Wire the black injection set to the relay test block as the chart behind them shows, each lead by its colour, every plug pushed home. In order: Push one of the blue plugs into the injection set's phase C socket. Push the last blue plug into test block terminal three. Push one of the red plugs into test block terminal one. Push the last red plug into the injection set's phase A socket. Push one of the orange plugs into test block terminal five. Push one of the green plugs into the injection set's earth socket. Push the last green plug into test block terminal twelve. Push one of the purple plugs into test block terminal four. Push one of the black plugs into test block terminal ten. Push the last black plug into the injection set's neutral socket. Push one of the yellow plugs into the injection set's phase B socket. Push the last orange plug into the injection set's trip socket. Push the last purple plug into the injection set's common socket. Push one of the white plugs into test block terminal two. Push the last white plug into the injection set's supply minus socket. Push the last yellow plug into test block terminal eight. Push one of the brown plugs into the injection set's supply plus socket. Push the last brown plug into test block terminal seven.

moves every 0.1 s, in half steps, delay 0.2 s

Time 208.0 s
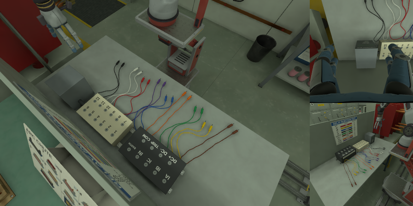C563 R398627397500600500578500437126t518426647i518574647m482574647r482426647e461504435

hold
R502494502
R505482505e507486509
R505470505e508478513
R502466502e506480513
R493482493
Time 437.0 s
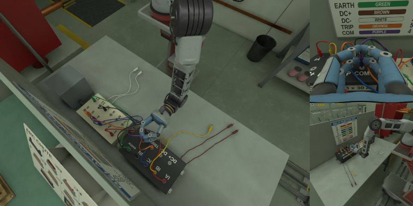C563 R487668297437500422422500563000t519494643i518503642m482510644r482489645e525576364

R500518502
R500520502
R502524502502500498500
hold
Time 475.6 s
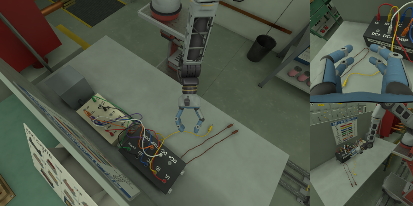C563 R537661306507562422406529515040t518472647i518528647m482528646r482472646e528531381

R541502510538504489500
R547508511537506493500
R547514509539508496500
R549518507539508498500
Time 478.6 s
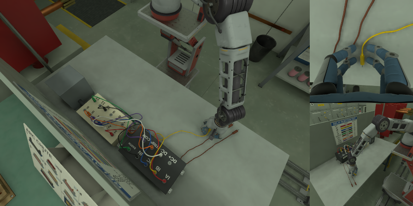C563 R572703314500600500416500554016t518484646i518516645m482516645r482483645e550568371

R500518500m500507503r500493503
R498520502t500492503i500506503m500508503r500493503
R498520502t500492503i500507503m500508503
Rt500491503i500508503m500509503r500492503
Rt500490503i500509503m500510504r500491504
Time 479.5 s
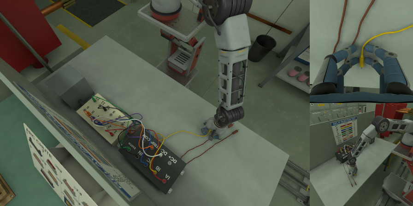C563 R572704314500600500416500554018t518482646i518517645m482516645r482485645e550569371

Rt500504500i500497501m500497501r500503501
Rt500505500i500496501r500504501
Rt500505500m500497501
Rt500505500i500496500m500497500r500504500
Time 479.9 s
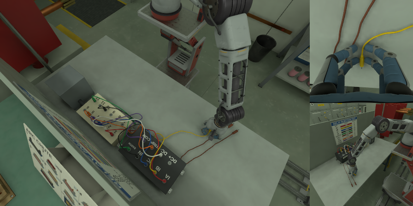C563 R572704314500600499416500554013t518486646i518515646m482514646r482487646e551569371

Rt500505500i500495500m500501500r500500501
Rt500505500
Rt500504500i500496500
Rt500504500i500496500m500501500r500499500
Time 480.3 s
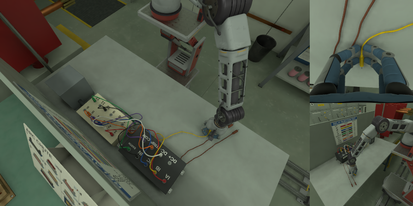C563 R572704313500600500416500554004t518491646i518512646m482514646r482488646e550569371

Rt500504500
Rt500505500i500496500m500502501
Ri500496500
Rt500505500i500495500
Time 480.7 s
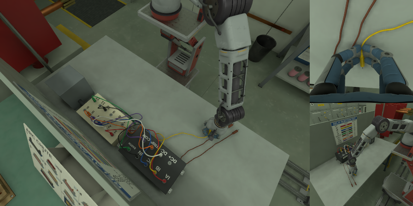C563 R573704313500600499416501553000t518493647i518510646m482515646r482488646e551569371

Rt501506500
Ri500494500r500499501
Rt501508496i500489495m500491497r500508497
Rt501522487i500470483m500471486r500528486
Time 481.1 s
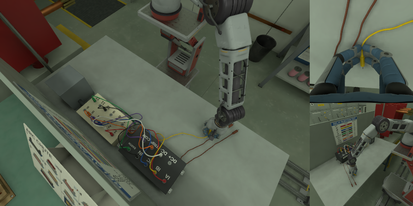C563 R573703313500600498416501554000t518495648i518510647m482516646r482487646e551569372

R495526507t500533477i500456467m500458472r500541471
Rt500534474i500453462m500456467r500543466
Rt500533475i500455463r500542467
Rm500457468r500542468
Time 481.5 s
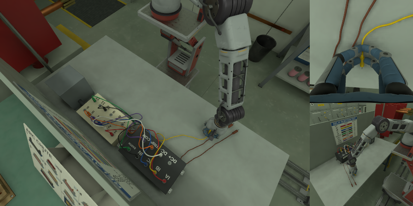C563 R572704313500600498416501554000t518498646i518507646m482512645r482491644e551569371

hold
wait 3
R495512507
R493498507
R486478510502502500500
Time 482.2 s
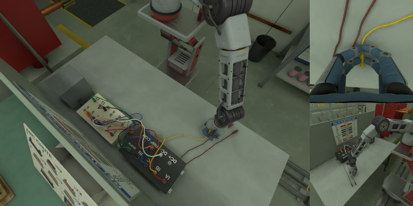C563 R572704313500600499416501554000t518497646i518507646m482512645r482492644e551569371

R478452509500504500500
R460430514498506498500
R440422522496506497500
R423426527490504497500
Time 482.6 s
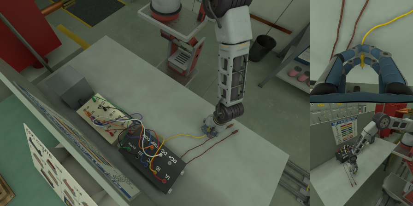C563 R567695316500600499417501556000t518497646i518507646m482512645r482492644e547559373

R415434530484502498500
R409442531478502497500
R407446531476502497500
R401452530474502498500
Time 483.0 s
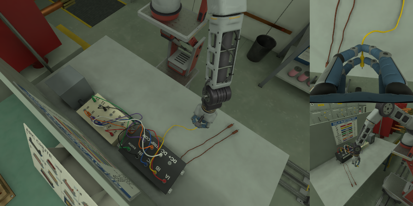C563 R553682321503599490418508557000t518497646i518507646m482512645r482492644e539543376

R401456530472502500500
R399462530471502502500
R397464527469502504500
R393468525467502507500
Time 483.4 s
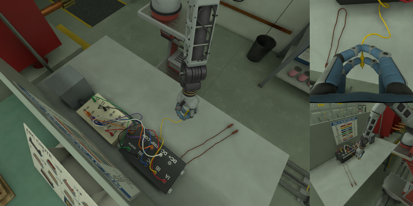C563 R530671327504595468419522555000t518497646i518507646m482512645r482492644e523525384

R393470525466504509500
R394476523466504511500
R396478519465504515500
R403484516465504519500
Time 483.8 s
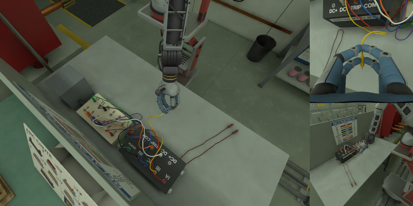C563 R508665331499584446419531550000t518497646i518507646m482512645r482492644e510520388

R407486513465504519500
R416490510469506522500
R422494507472506526500
R431496504473508530500
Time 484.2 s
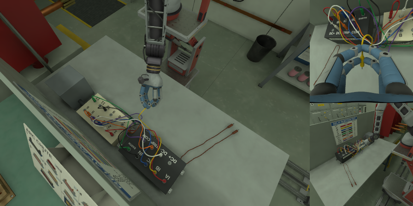C563 R488661333487568428416531545000t518497646i518507646m482512645r482492644e498524386

R435500503475510531500
R443502500477512531500
R444504496479512531500
R446508494479514531500
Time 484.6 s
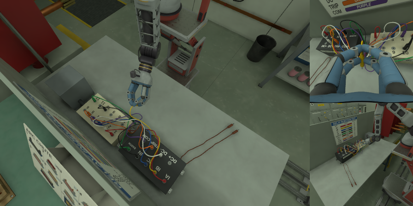C563 R474660333470550419413521545000t518498646i518507646m482512645r482492644e492534380

R447510492477514531500
R451514489477514531500
R451518487480516529500
R456524483480518529500
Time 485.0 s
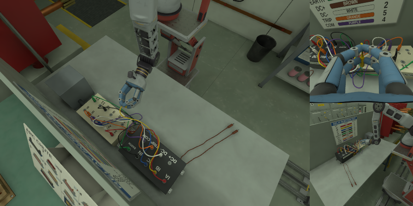C563 R464661332455531416414511550000t518498646i518507646m482512645r482492644e490545374

R460530482478518527500
R470536482480514523500
R478536485485512518500
R488532488492508511500
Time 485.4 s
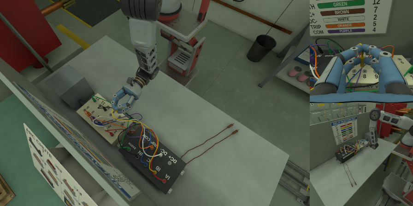C563 R454666328440506420420502560000t518498646i518507646m482512645r482492644e489568367

R493528493497504506500
R497518495
R496512497
hold
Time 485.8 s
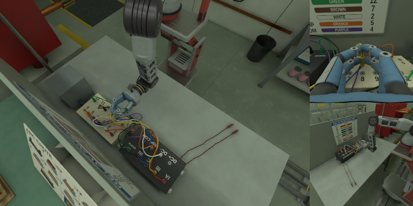C563 R452671326437500422422500563000t518498646i518507646m482512645r482492644e489577366

hold
hold
hold
hold
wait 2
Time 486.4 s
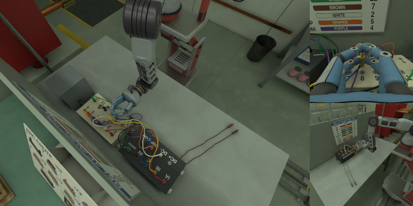C563 R452672326437500422422500563000t518498646i518507646m482512645r482492644e489578366

hold
R500504500
R500508498502500502500
R500512498
R502512500
R502512500
R500512500
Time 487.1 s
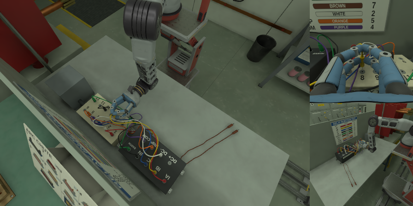C563 R452674326437500422422498563000t518498646i518507646m482512645r482492644e489580365

R498512500
R500512500
R500512500
R502512502
